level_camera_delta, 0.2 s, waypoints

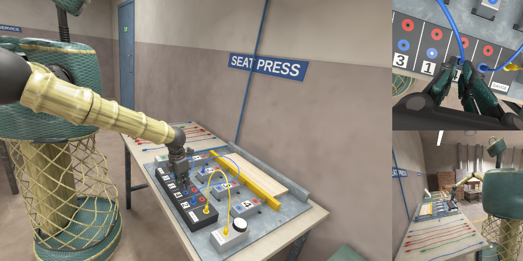R 6 530 685, 22 97 14, 53 0 -85, 14. Base. Camera 649, 5 38 92, 99 -12 0

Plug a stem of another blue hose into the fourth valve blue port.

R498518498500500501486 B500500500
